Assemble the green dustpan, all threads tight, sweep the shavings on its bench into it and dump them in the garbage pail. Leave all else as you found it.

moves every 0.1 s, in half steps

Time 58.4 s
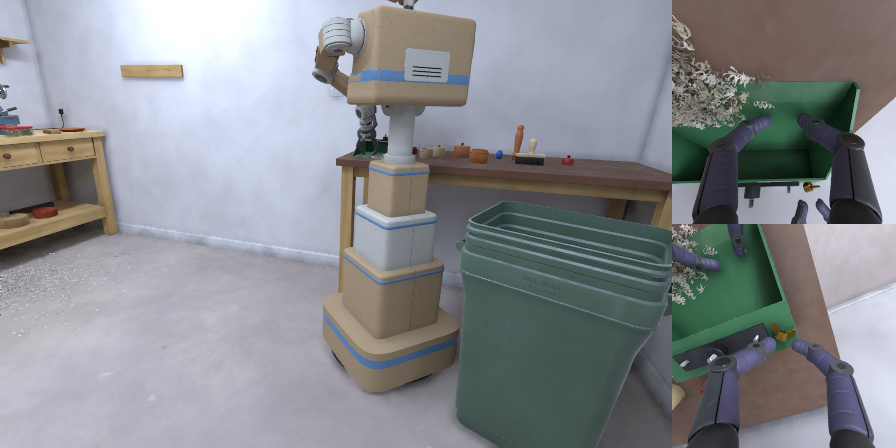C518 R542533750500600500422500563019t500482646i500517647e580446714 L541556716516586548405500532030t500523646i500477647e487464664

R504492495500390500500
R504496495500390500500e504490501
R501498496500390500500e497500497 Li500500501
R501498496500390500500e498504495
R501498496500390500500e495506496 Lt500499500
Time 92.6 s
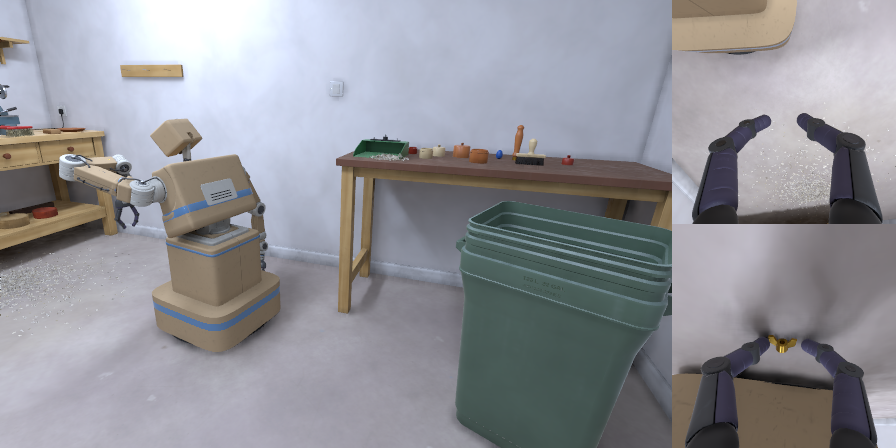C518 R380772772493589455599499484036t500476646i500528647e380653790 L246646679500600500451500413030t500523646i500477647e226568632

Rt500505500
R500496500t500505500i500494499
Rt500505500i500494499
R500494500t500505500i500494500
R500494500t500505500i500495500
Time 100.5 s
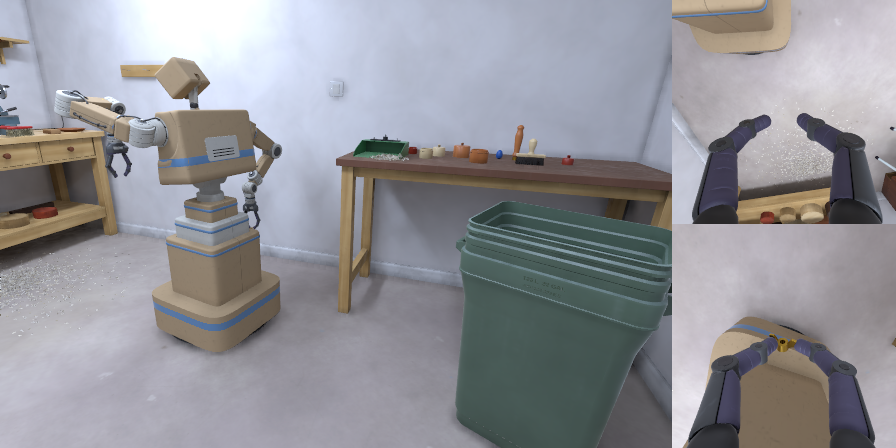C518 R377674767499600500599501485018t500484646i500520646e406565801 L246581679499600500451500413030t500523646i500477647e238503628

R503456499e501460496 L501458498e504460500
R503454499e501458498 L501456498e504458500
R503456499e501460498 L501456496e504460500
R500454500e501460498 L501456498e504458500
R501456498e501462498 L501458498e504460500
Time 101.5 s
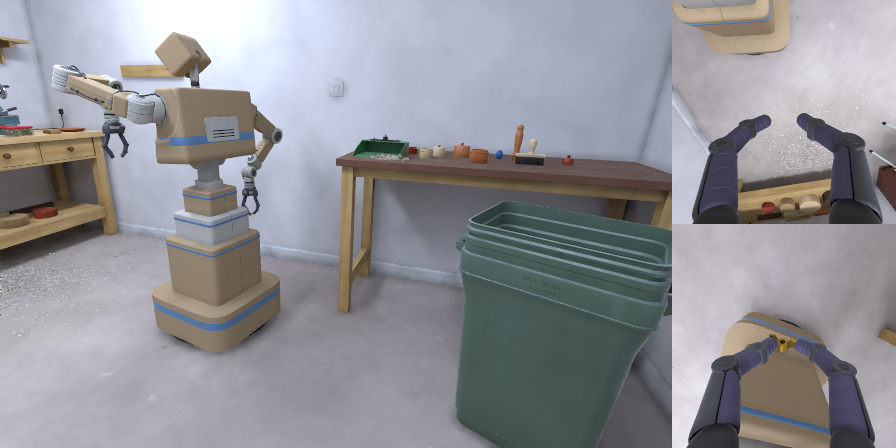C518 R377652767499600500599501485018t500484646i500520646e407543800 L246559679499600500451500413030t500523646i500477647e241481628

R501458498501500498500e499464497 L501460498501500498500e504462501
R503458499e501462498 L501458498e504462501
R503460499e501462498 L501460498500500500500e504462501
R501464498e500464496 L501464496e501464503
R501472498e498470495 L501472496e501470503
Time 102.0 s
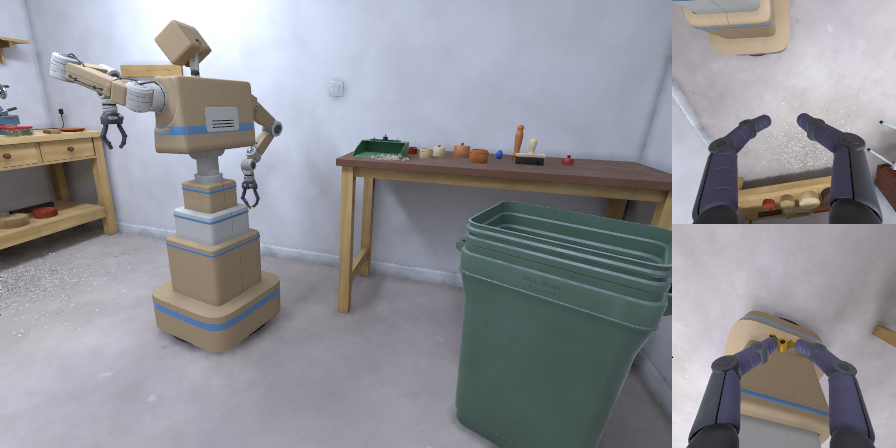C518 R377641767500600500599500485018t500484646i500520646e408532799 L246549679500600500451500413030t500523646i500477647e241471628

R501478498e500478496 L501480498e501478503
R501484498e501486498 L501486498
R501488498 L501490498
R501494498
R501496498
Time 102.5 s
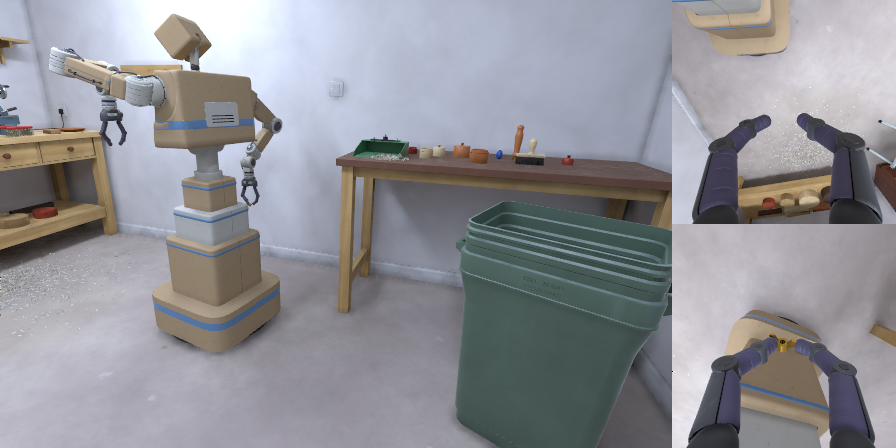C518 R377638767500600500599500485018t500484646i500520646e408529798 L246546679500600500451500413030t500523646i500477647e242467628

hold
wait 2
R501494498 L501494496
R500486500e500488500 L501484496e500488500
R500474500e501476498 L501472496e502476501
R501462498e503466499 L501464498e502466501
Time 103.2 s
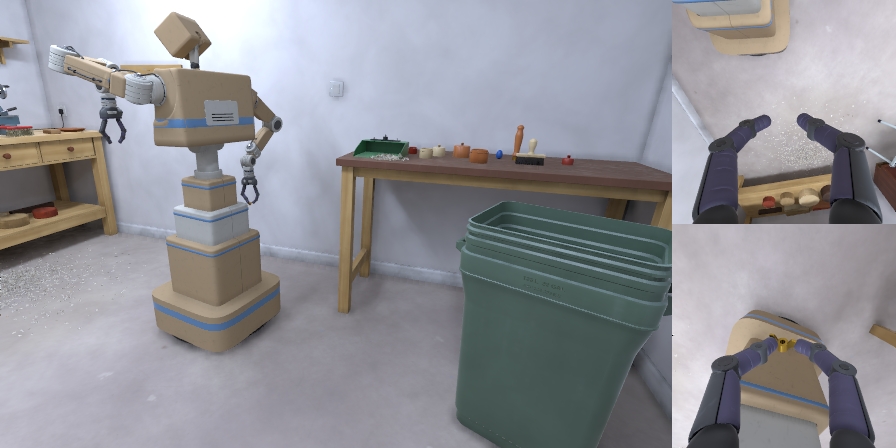C518 R377636767500600500599500485018t500484646i500520646e408526798 L246543679500600500451500413030t500523646i500477647e242464628

R501454498e502460501 L501456498e504460501
R501446498e503452503 L501446498e504454501
R501446498e502452501 L501446496e504454501
R501450498e502454501 L501452496e502456501
R501456498e500458500 L501456498e502458501
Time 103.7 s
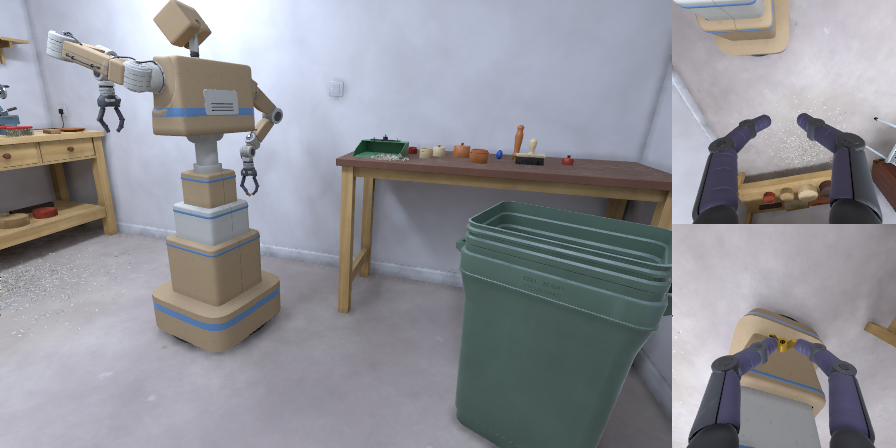C518 R377622767500600500599500485018t500484646i500520646e409514799 L246530679500600500451500413030t500523646i500477647e243452628

R501456498e500460500 L501456498e501458503
R501458498e501462498 L501460496e501460503
R501458498e501460498 L501458496e502460501
R501458498e500460500 L501456498e502460501
R501454498e499458502 L501454498e502458501
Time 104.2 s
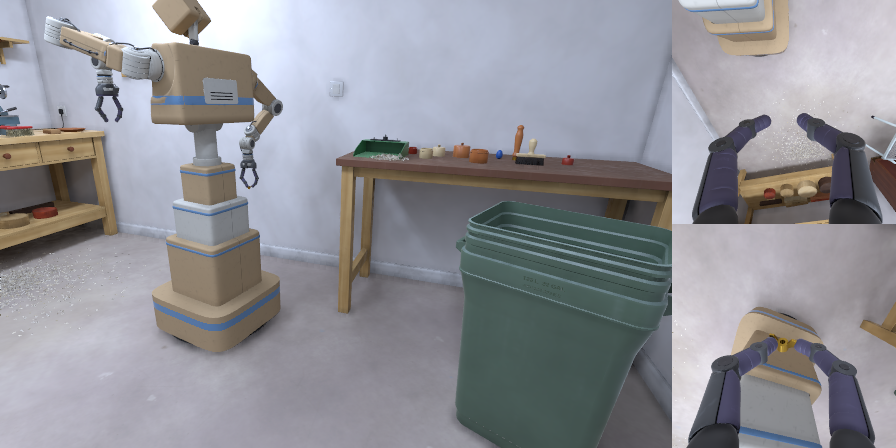C518 R377611767500600500599500485018t500484646i500520646e409503798 L246519679500600500451500413030t500523646i500477647e243441628

R501458498e500460500 L501460496e501462503
R501456498e500458500 L501458496e501460503
R501458496e501460498 L501458498e501460503
R501458498e501460498 L501458498e501460503
R501456498e500458500 L501456496e502460501
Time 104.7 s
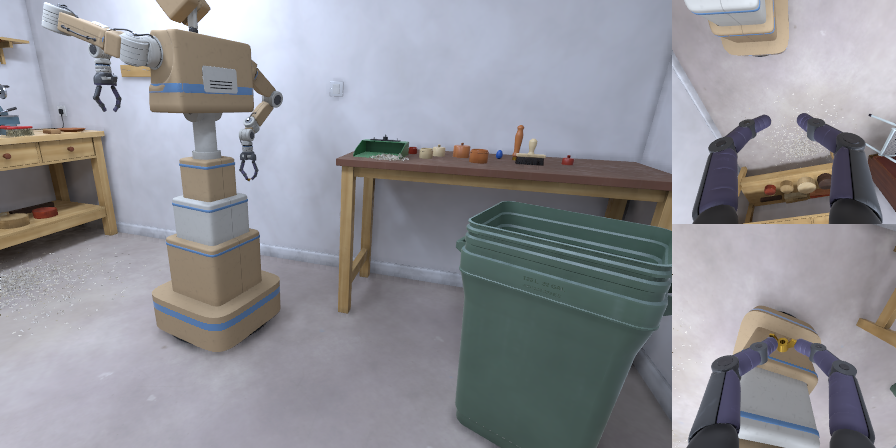C518 R377600767500600500599500485018t500484646i500520646e409492798 L246508679500600500451500413030t500523646i500477647e243430628

R501456498e500458500 L501456496e502460501
R501456498e500460500 L501458496e499460502
R501466496e499466497 L501466496e499466502
R501476496e498474495 L501476498e499474504
R501486498
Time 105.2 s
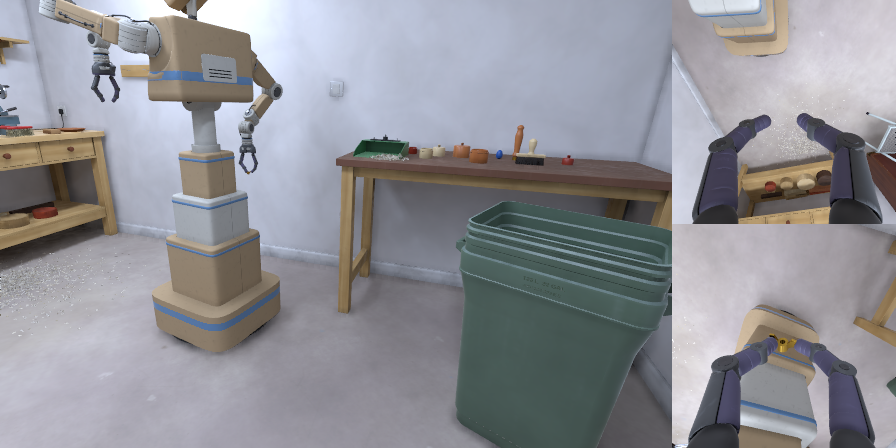C518 R377591767500600500599500485018t500484646i500520646e409482797 L246499679500600500451500413030t500523646i500477647e243420628

L501496496
hold
R501496498
hold
R501496498
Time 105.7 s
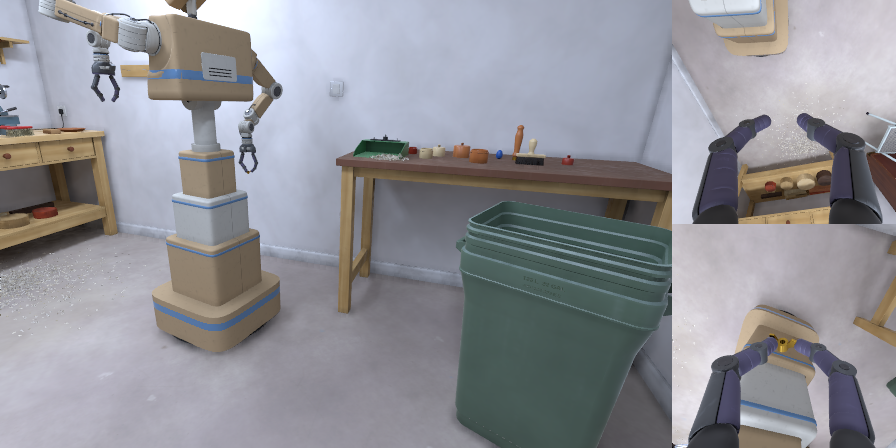C518 R377591767500600500599500485018t500484646i500520646e409482797 L246498679500600500451500413030t500523646i500477647e243420628

R487482506505496504500
R470464517511492506500
R455448528518486509500
R443434534524482511500
R439428537527480512500
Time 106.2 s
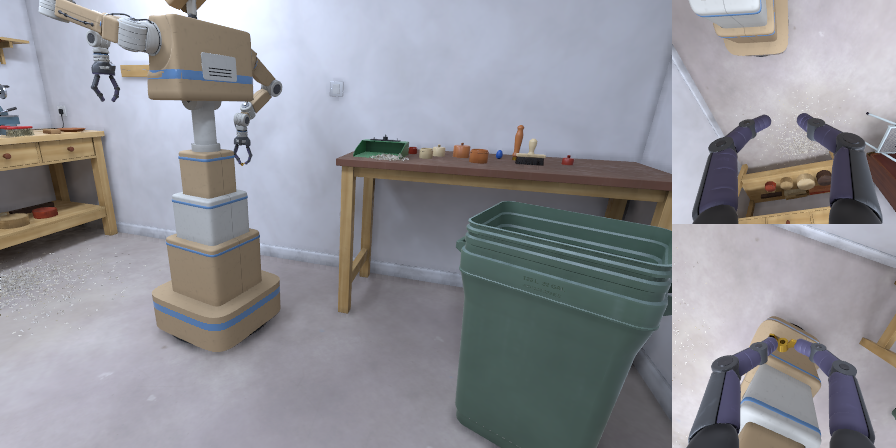C518 R366578774492599514600509497018t500484646i500520646e409478800 L246498679500600500451500413030t500523646i500477647e243420628

R437428537527480512500
R437430537528480510500
R435430538531482509500
R435428538531482509500e478494513
R437430537529482508500e465490519
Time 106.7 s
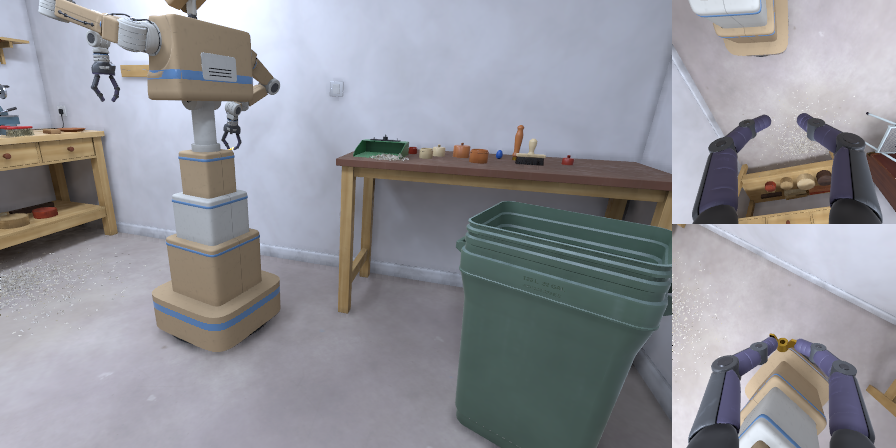C518 R348560785478590537597516518018t500484646i500520646e405475803 L246498679500600500451500413030t500523646i500477647e243420628

R437428539531482507500e465496515
R437430539532482505500e474504507
R437430537532484505500
R437428539532484505500
R435428538533484504500
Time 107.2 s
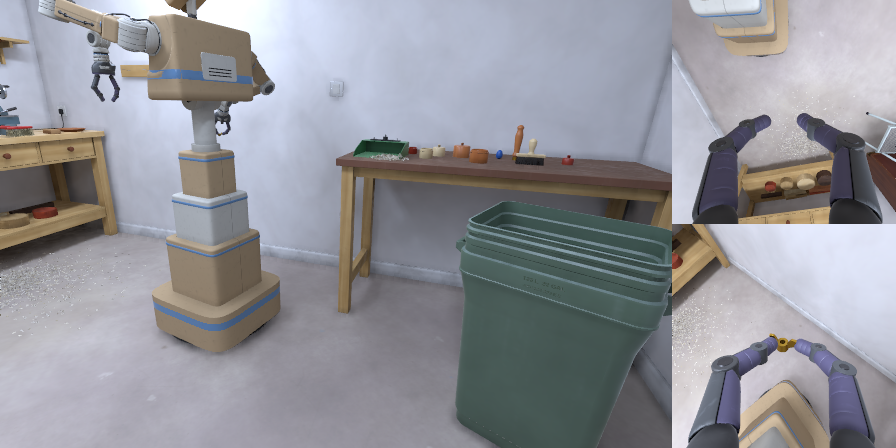C518 R330541797466575557592513538018t500484646i500520646e398475806 L246498679500600500451500413030t500523646i500477647e243420628

R435428538533486502500
R435428538535488502500
R437430539533488504500
R451444529527490501500
R467460520519492501500
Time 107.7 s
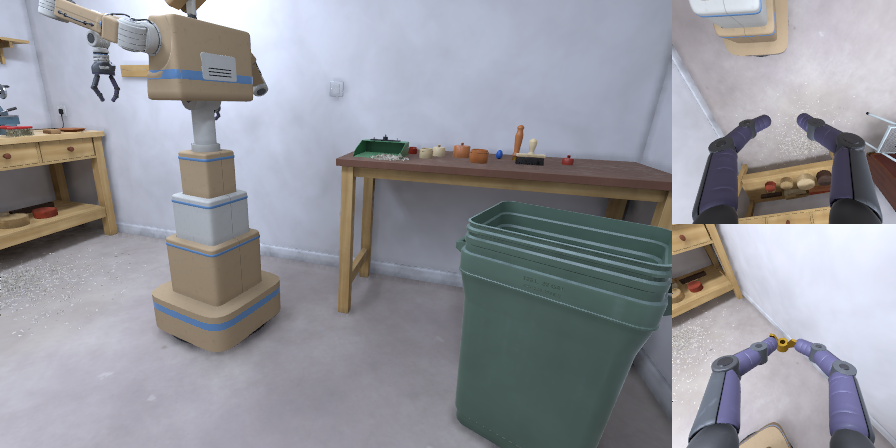C518 R314524807458557571587502550018t500484646i500520646e389477807 L246498679500600500451500413030t500523646i500477647e243419628

R481474512513496500500
R490484505508498501500
R496492500
hold
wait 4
R501496496
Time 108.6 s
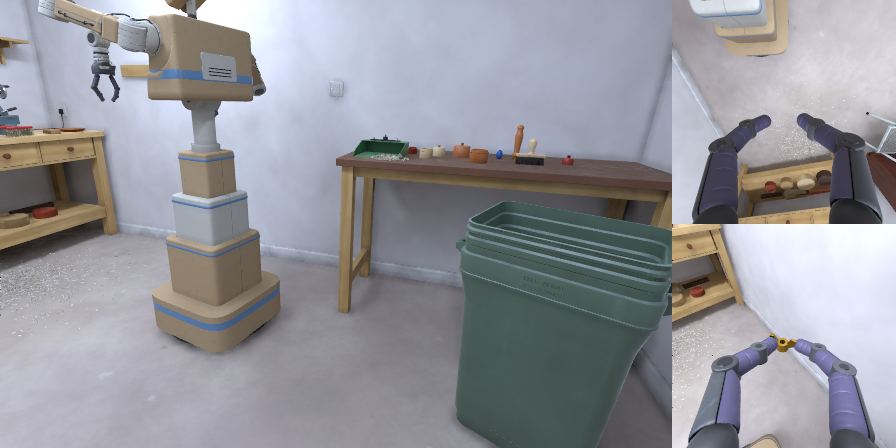C518 R312521808457553573586500551018t500484646i500520646e386477807 L246498679500600500451500413030t500523646i500477647e243419628

hold
hold
R503498497
B498499497
B493498489
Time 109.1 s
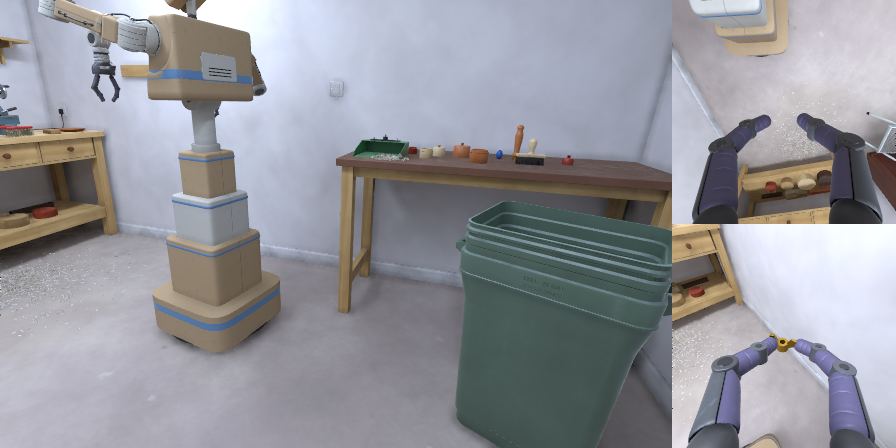C518 R313521808457553573586500550018t500484646i500520646e387477807 L247499680500600500451500413030t500523646i500477647e243419628

B486496480
R505496498 B480493472
B473491463
B467490455
B463489449
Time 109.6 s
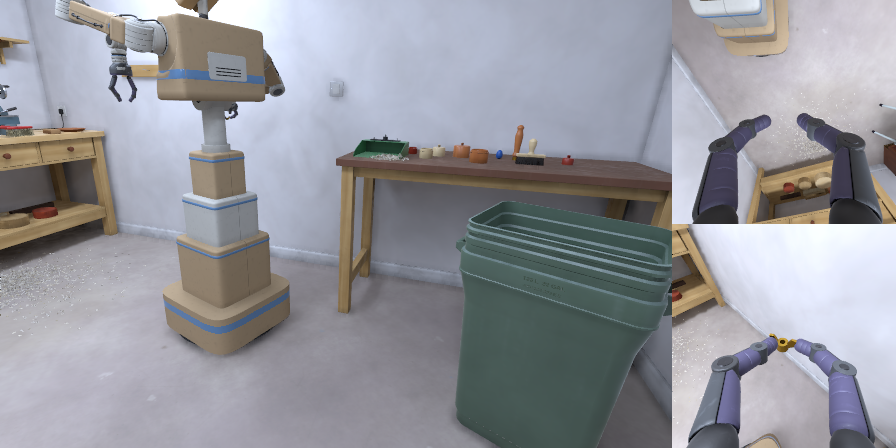C518 R345521809467553578592500538018t500484646i500520646e415476799 L262498690500600500439500420030t500523646i500477647e251419638

B458488442
B453487434
B449486429
B446485426
L501498496 B443485422
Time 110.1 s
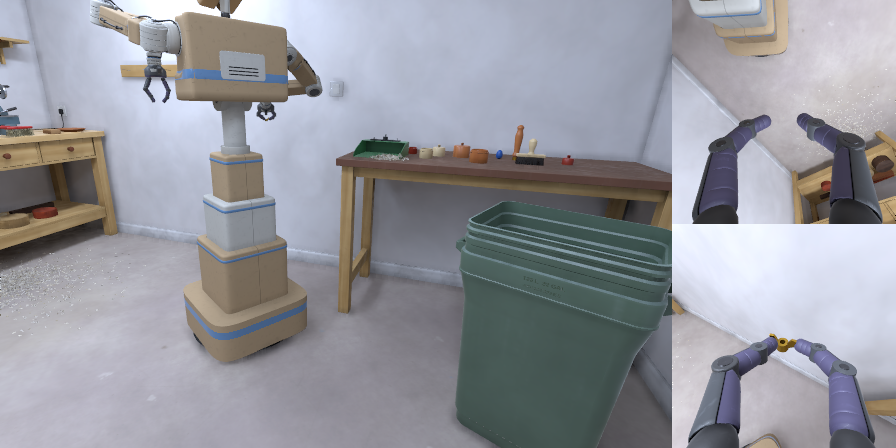C518 R406521797489553584599500513018t500484646i500520646e469476771 L295498704500600500421500439030t500523646i500477647e270419656

B443485421
B441484418
B441484419
B441484419
B443485422
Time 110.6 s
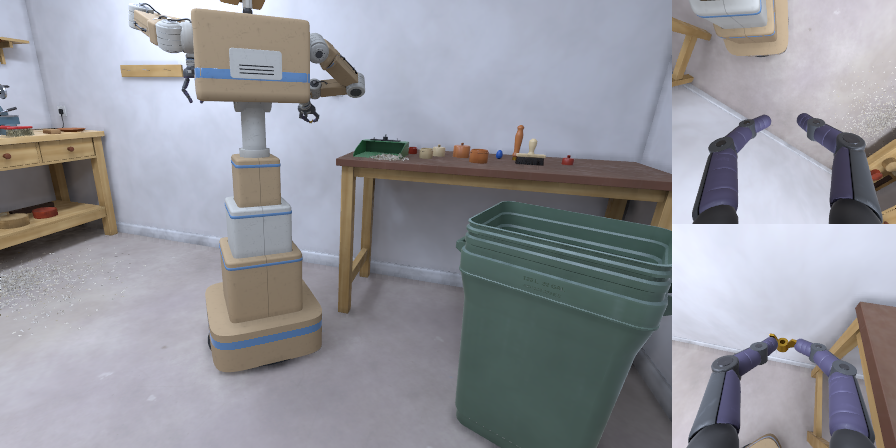C518 R471521764515553583598500482018t500484646i500520646e522477721 L337498710500600500406500466030t500523646i500477647e298419671

B445485423
B449486429
B451487432
B455488438
B460488444
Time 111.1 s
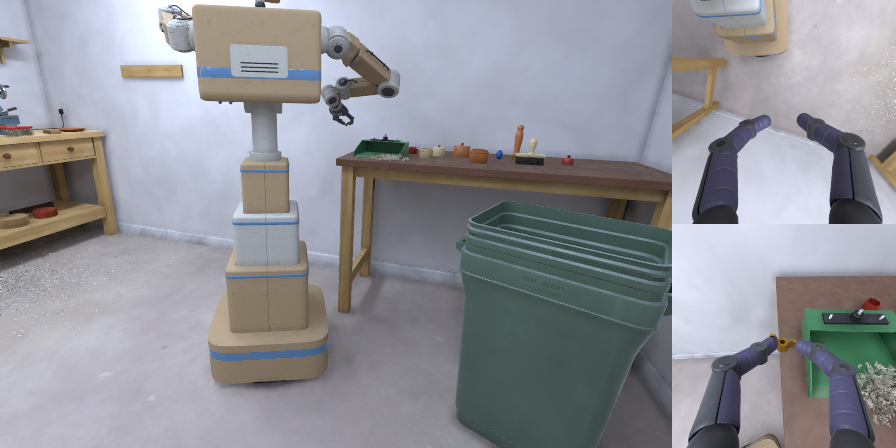C518 R515521722536553577591500458018t500484646i500520646e554477665 L372498704500600500400500491030t500523646i500477647e325420677

B465489451
B471491459
B476493467
B482495476
B490497485
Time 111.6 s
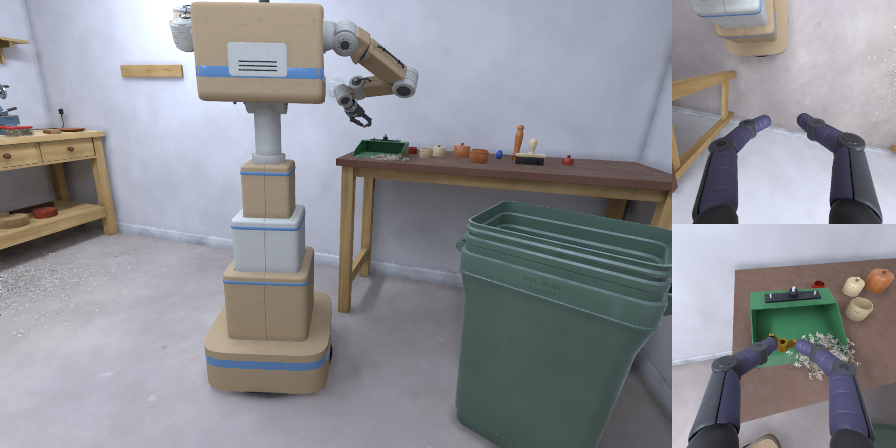C518 R533521697545553572584500446018t500484646i500520646e565477632 L388498697500600500400500504030t500523646i500477647e340420677

B496498493
B499495498
B501487499
B501477497
B501466494
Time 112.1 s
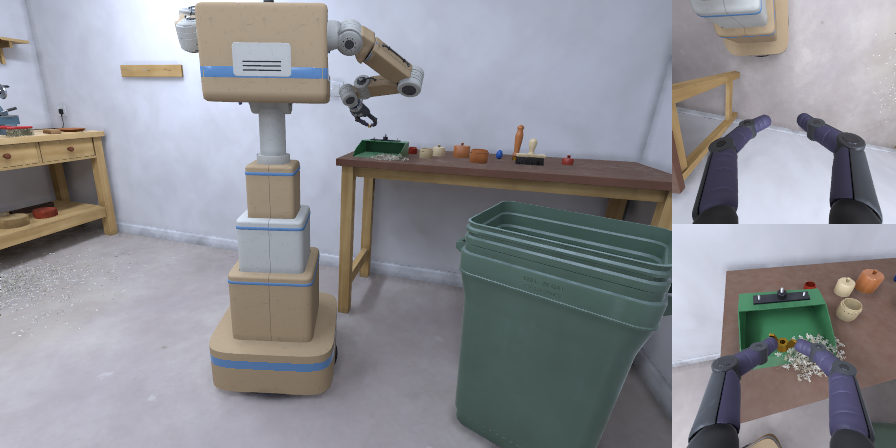C518 R541521695547553571584500445018t500484646i500520646e572477628 L396499698500600500400500505030t500523646i500477647e348420677

B501458493
B501451492
B501444490
B501440489
B501437489
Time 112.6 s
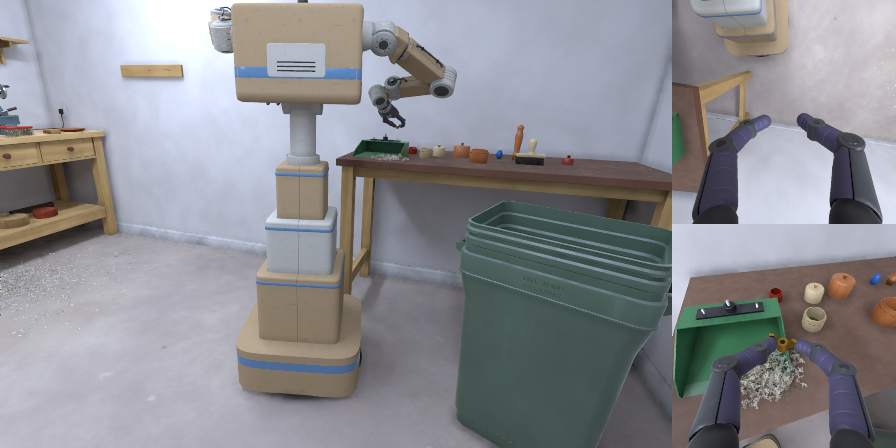C518 R574521690549553569582500442018t500484646i500520646e600477623 L430498698500600500400500509030t500523646i500477647e378419679

B501435489
B501435489
B501436489
B501441490
B501446490
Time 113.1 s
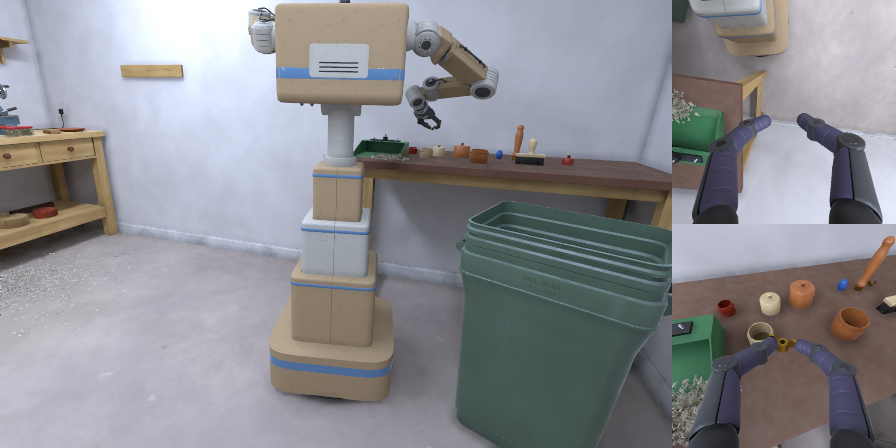C518 R612521683552553567579500439018t500484646i500520646e635477614 L469498696500600500401500513030t500523646i500477647e416419680

B501452491
B501460493
B500470495
B500479497
B500490498
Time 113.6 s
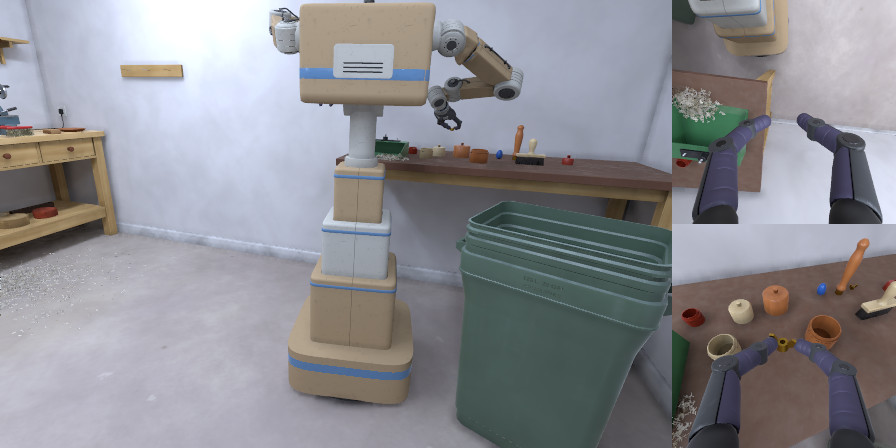C518 R631521679553553566578500437018t500484646i500520646e655477609 L488498695500600500401500515030t500523646i500477647e437420680

hold
hold
hold
hold
hold
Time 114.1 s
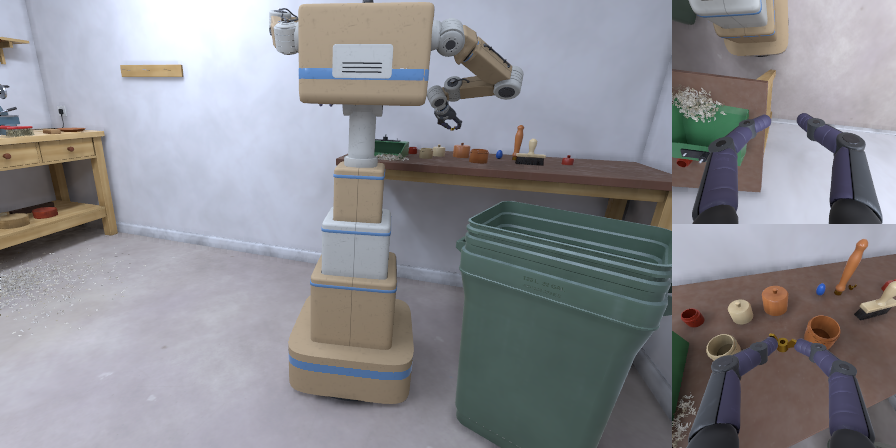C518 R631521679553553566578500437018t500484646i500520646e656477609 L488498695500600500401500515030t500523646i500477647e438419680

hold
hold
R496500499
R496520499503500499500
R498544499503500497500
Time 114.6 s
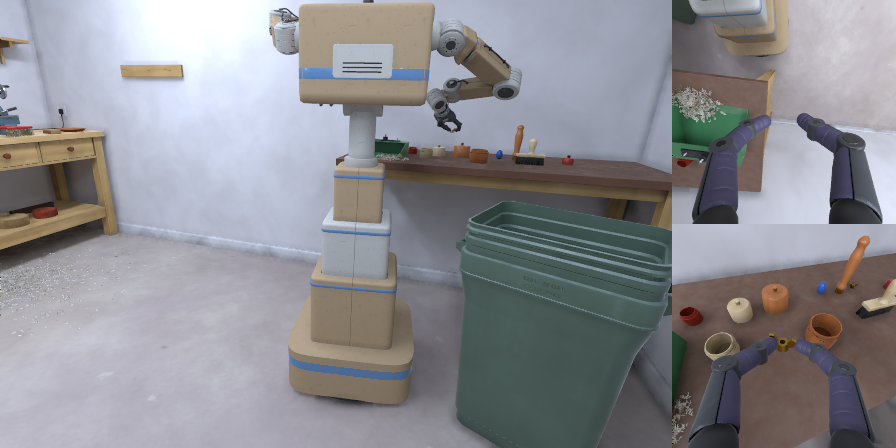C518 R631525679554552567578500437018t500484646i500520646e655477610 L487498695500600500401500515030t500523646i500477647e438419680

R498566499503500497500
R498582499505500498500
R497586501505502498500
R496584499505502498500
R497574497505502498500
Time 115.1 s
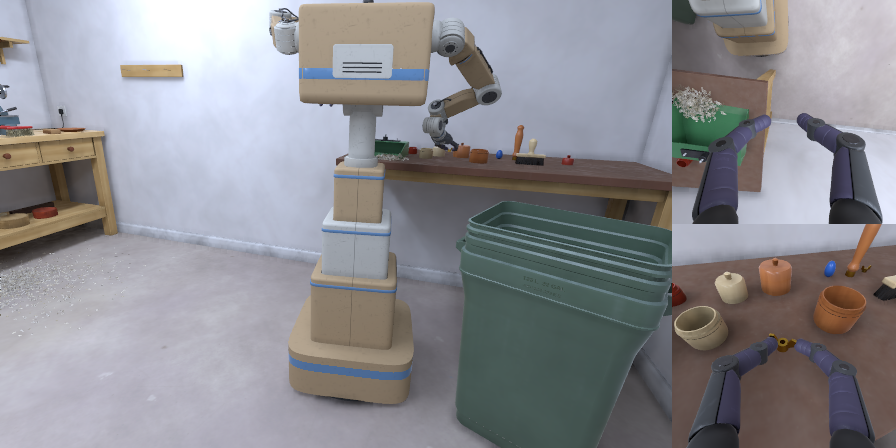C518 R631547679555546569578501438018t500484646i500520646e645482627 L487498695500600500401500515030t500523646i500477647e438419680

R498556499503502497500
R499540497503500499500
R499524497
R501514498
R499510497
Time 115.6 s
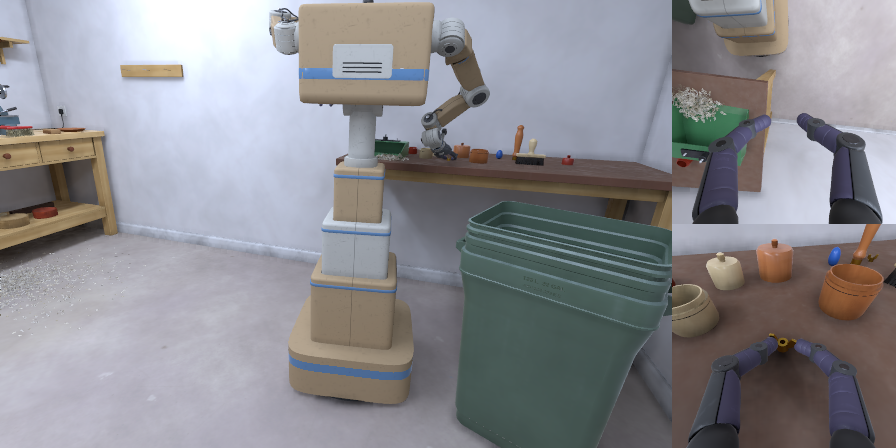C518 R631556680555545570578502438018t500484646i500520646e636484635 L487498695500600500401500515030t500523646i500477647e438419680

R499506497
R498502499
R499500497
hold
Rt500509496i500491498
